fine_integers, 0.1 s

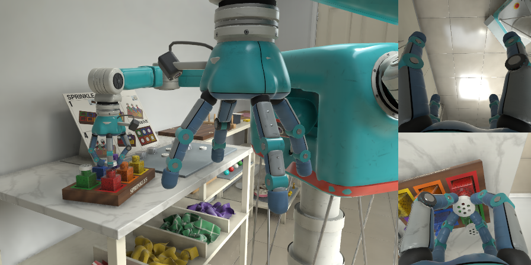R 531 -179 107, 0 0 -100, 100 1 0, 29, tips 0 -21 122, 20 0 122, 0 21 122, -22 0 122. L 394 372 240, 0 0 -100, 0 -100 0, 126, tips 0 73 123, 73 0 123, 0 -73 123, -73 0 123. Base. Camera 515 646 335, -27 -95 -18, -96 27 1
53100,-17888,10706,-22100,-22317,24,2867,0,-2142,12162,2039,0,12168,0,2066,12150,-2172,0,12158,39385,37155,23995,31413,1,-24,12610,0,7273,12311,7280,0,12308,0,-7280,12308,-7279,0,12308,0,0,0

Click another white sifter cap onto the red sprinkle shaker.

53168,-17897,9567,-22098,-22313,16,1421,0,-1570,11948,1333,0,11917,0,1267,11814,-1319,0,11811,39390,37164,23977,31414,1,-12,12610,0,7273,12311,7281,0,12308,0,-7281,12308,-7280,0,12308,-2,-1,-2
